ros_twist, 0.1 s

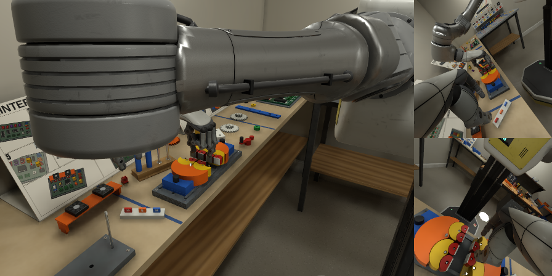R 471 84 97, -1 0 -100, -100 3 1, 22, tips 14 24 134, 16 77 135, 7 47 80, -11 43 71. L 499 330 184, 0 0 -100, -9 100 0, 21, tips 14 -25 134, 17 -77 136, 7 -47 80, -11 -44 71. Base. Camera 44 745 533, 47 -76 -45, -85 -52 0

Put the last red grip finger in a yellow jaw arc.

right_twist: {linear: {x: 0.008, y: -0.134, z: 0.095}, angular: {x: -0.01, y: -0.01, z: -0.80}}
right_gripper: {position: 0.021}
right_thumb: {thumb_x: 0.000, thumb_y: 0.000, thumb_z: 0.000}
right_index: {index_x: 0.000, index_y: 0.000, index_z: 0.000}
right_middle: {middle_x: 0.000, middle_y: 0.000, middle_z: 0.000}
right_ring: {ring_x: 0.000, ring_y: 0.000, ring_z: 0.000}
left_twist: {linear: {x: 0.000, y: 0.000, z: 0.000}, angular: {x: 0.00, y: 0.00, z: 0.00}}
left_gripper: {position: 0.021}
left_thumb: {thumb_x: 0.000, thumb_y: 0.000, thumb_z: 0.000}
left_index: {index_x: 0.000, index_y: 0.000, index_z: 0.000}
left_middle: {middle_x: 0.000, middle_y: 0.000, middle_z: 0.000}
left_ring: {ring_x: 0.000, ring_y: 0.000, ring_z: 0.000}
cmd_vel: {linear: {x: 0.000, y: 0.000}, angular: {z: 0.00}}
